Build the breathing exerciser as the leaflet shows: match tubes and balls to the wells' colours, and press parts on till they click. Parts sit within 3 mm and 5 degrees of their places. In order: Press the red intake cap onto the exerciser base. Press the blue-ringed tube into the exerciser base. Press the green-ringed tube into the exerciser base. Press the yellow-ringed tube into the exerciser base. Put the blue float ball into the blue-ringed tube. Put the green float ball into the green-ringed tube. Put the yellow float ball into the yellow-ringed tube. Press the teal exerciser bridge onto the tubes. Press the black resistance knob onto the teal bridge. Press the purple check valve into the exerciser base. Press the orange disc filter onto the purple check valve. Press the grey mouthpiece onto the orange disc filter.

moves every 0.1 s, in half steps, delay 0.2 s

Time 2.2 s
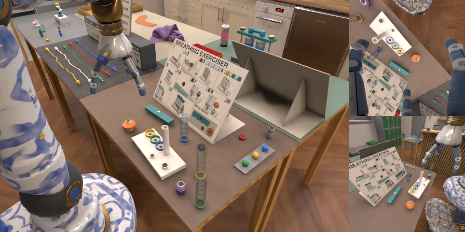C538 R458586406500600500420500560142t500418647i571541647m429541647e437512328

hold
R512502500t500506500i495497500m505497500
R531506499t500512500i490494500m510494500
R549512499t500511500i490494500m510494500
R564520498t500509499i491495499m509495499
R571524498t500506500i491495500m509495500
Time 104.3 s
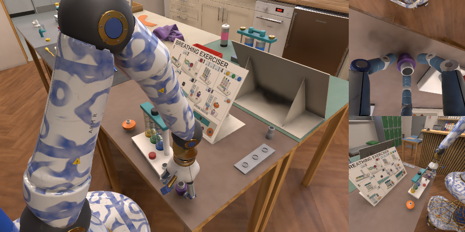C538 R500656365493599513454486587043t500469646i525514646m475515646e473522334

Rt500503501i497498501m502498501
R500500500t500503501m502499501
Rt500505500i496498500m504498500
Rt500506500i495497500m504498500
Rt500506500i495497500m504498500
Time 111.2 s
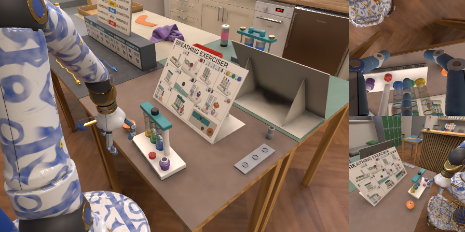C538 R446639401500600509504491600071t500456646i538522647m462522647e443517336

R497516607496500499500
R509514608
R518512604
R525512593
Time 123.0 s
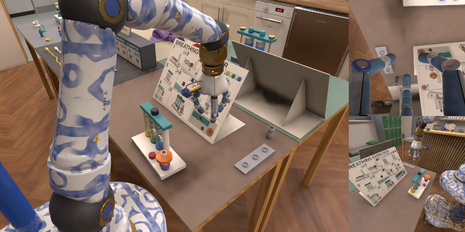C538 R528614404505600507497493600047t500469646i528516647m473516647e471520347

R593538533502494492500t500499501i500500501m499501501
R591540532504494493500
R591544530504494493500i503502501m496502501
R589546530504494493500t500499500
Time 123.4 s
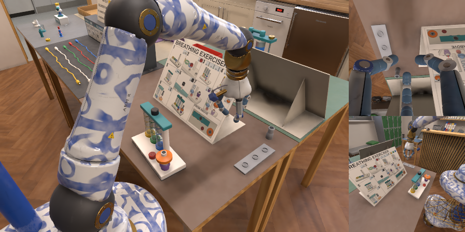C538 R548622411509599508493493599037t500472646i523513646m478513646e483530358

R589548530504494493500
R589550530504496493500
R587550529504496493500
R581546530
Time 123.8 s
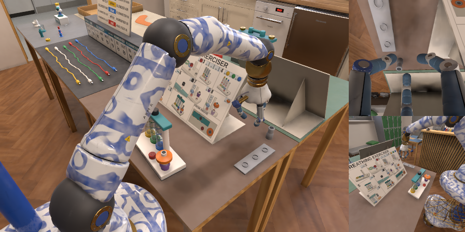C538 R567631417512599510488492599044t500470647i526515647m474515647e497544365

R568540524
R545534516
R524528510
R509514504
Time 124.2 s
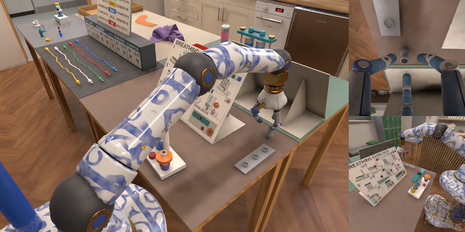C538 R584641423514598511486491599044t500470647i526515647m474515647e510564369

hold
hold
hold
R499516502t500503500i498498500m503499500
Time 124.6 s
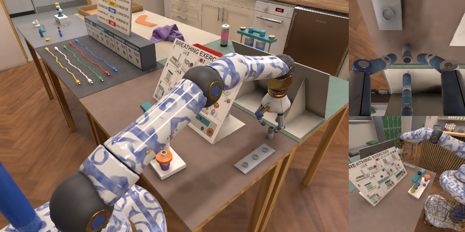C538 R587645424515598511486491599044t500470647i526515647m474515647e512569369

R499532502t500502499i497498499m503498499
R501544502t500506498i493496497m507496497
R501542502t500501500i499500500m501500500
R502540501t500502500i497498500m503498500
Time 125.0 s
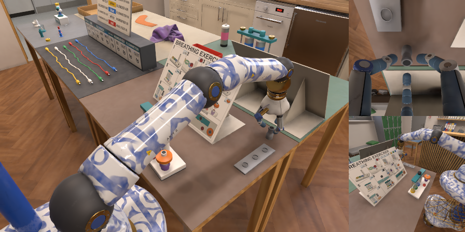C538 R587648424515598511486491599040t500472646i524514646m476514647e513571370

R500534500t500499501i501501501m499501501
R500520500t500501500i498499500m502499500
Rt500505499i495497498m506497498
Rt500501500i499499500m501499500
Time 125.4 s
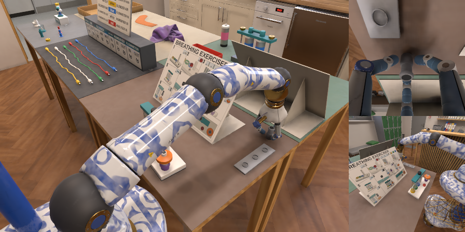C538 R587657425515598511486491599034t500474646i521512646m479512646e514575371

Rt500503499i496498499m504498499
Rt500502501i499499502m501499502
Rt500503501
Rt500503501i498499501m502499501
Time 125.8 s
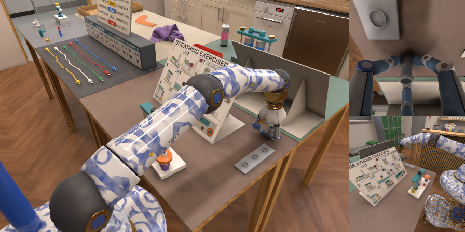C538 R587658425515598512486491599027t500477645i518511645m482511645e514575371

R500500500t500504500i496498500m504497500
Rt500501500i495497500m505497500
Rt500503499i497498498m504498498
Rt500506497i493496496m507496496
hold
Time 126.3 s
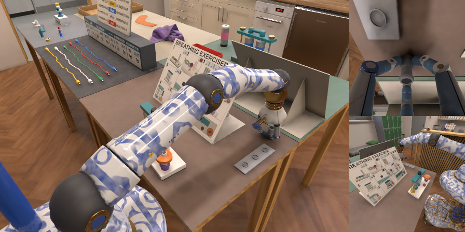C538 R587657425515598512486490599023t500480647i517510648m484509648e514575371

hold
Rt500505498
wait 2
R498484499t500508497i490493495m510494495
R495468497t500512494i485491491m515491491e487476503
